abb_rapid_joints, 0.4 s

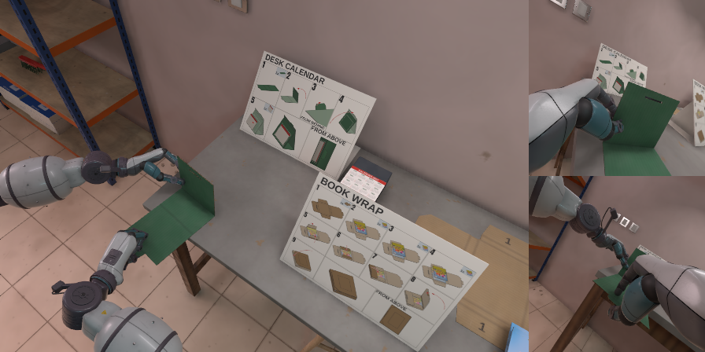R joints 91 11 -94 124 -8 -82 78, 530 283 6, 45 29 -85, 71 46 53, 14, tips 22 33 153, 23 81 155, 8 54 93. L joints 30 64 -6 108 87 -17 35, 740 387 59, 41 -77 -48, -91 -33 -25, 0, tips 23 -51 153, 31 -69 155, 6 -66 154. Torso joints 388. Base. Camera 513 -287 958, 39 46 -79, 79 -61 3
T_ROB_R: MoveAbsJ [90.6,11.5,-94.0,124.0,-7.7,-82.5,78.4], vmax, fine, tool0;
T_ROB_R: g_MoveTo 14.2;
T_ROB_R: Set_thumb [21.5,33.4,153.3];
T_ROB_R: Set_index [22.9,81.5,155.0];
T_ROB_R: Set_middle [8.5,54.4,93.1];
T_ROB_L: MoveAbsJ [30.2,64.4,-5.9,107.9,87.2,-16.9,35.4], vmax, fine, tool0;
T_ROB_L: g_MoveTo 0.0;
T_ROB_L: Set_thumb [23.2,-51.3,152.7];
T_ROB_L: Set_index [30.8,-69.4,154.8];
T_ROB_L: Set_middle [5.9,-65.7,154.3];
Set_torso [387.9];
Set_base [0.0,0.0,0.0];

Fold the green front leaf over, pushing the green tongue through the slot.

T_ROB_R: MoveAbsJ [94.9,8.2,-86.7,120.1,17.9,-87.0,71.8], vmax, fine, tool0;
T_ROB_R: g_MoveTo 12.8;
T_ROB_R: Set_thumb [21.6,34.2,153.2];
T_ROB_R: Set_index [23.0,81.8,154.6];
T_ROB_R: Set_middle [8.4,54.5,93.2];
T_ROB_L: MoveAbsJ [30.5,64.2,-6.2,107.5,87.2,-17.1,35.0], vmax, fine, tool0;
T_ROB_L: g_MoveTo 0.5;
T_ROB_L: Set_thumb [20.4,-71.6,144.5];
T_ROB_L: Set_index [29.3,-50.8,146.8];
T_ROB_L: Set_middle [6.3,-60.3,151.5];
